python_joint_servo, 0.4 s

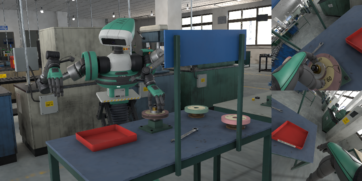R joints -20 61 61 130 77 -91 15, 373 -417 232, 0 1 -100, 100 1 0, 96, tips 15 -12 123, 21 106 124, 4 106 125, -13 107 122, -28 104 102. L joints 128 29 -126 117 65 -68 110, 497 77 111, 1 -1 -100, -96 -27 0, 64, tips 15 -7 124, 23 -86 125, 6 -86 125, -10 -41 66, -21 -39 59. Torso joints 223. Base. Camera 1863 -479 475, -94 31 -17, 32 95 -4
right.servo_j([-0.350, 1.071, 1.056, 2.275, 1.344, -1.589, 0.254])
right.gripper.move(0.096)
right.move_thumb(0.015, -0.012, 0.123)
right.move_index(0.021, 0.106, 0.124)
right.move_middle(0.004, 0.106, 0.125)
right.move_ring(-0.013, 0.107, 0.122)
right.move_little(-0.028, 0.104, 0.102)
left.servo_j([2.240, 0.505, -2.201, 2.050, 1.137, -1.185, 1.920])
left.gripper.move(0.064)
left.move_thumb(0.015, -0.007, 0.124)
left.move_index(0.023, -0.086, 0.125)
left.move_middle(0.006, -0.086, 0.125)
left.move_ring(-0.010, -0.041, 0.066)
left.move_little(-0.021, -0.039, 0.059)
torso.move(0.223)
base.move(0.000, 0.000, 0.000)

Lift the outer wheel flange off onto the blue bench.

left.gripper.move(0.039)
left.move_thumb(0.015, -0.015, 0.124)
left.move_index(0.023, -0.077, 0.125)
left.move_middle(0.006, -0.076, 0.125)
left.move_ring(-0.010, -0.040, 0.065)
left.move_little(-0.022, -0.039, 0.059)
base.move(0.000, 0.000, -0.001)
